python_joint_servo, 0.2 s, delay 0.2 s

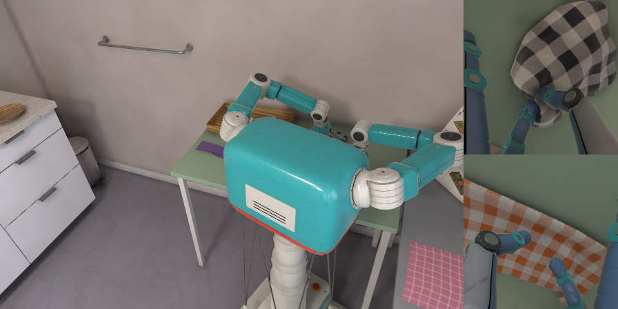R joints 83 38 -82 115 82 -81 5, 364 -81 81, 3 0 -100, 2 100 0, 32, tips 0 -23 123, 94 0 110, 0 22 123, -96 0 108. L joints 86 43 -94 96 67 -66 -84, 537 164 57, 36 7 -93, 89 29 36, 0, tips 0 6 123, 83 0 119, 0 -6 124, -85 0 118. Torso joints 424. Base. Camera -739 -462 1095, 56 55 -62, 64 -76 -9
right.servo_j([1.457, 0.662, -1.430, 2.005, 1.439, -1.411, 0.089])
right.gripper.move(0.032)
right.move_thumb(0.000, -0.023, 0.123)
right.move_index(0.094, 0.000, 0.110)
right.move_middle(0.000, 0.022, 0.123)
right.move_ring(-0.096, 0.000, 0.108)
left.servo_j([1.507, 0.759, -1.638, 1.684, 1.174, -1.155, -1.460])
left.gripper.move(0.000)
left.move_thumb(0.000, 0.006, 0.123)
left.move_index(0.083, 0.000, 0.119)
left.move_middle(0.000, -0.006, 0.124)
left.move_ring(-0.085, 0.000, 0.118)
torso.move(0.424)
base.move(0.000, 0.000, 0.000)

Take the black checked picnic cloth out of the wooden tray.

right.move_index(0.096, 0.000, 0.108)
right.move_middle(0.000, 0.023, 0.123)
left.servo_j([1.486, 0.826, -1.658, 1.814, 1.113, -1.163, -1.394])
left.move_thumb(0.000, -0.016, 0.107)
left.move_index(0.084, 0.000, 0.117)
left.move_middle(0.000, 0.025, 0.097)
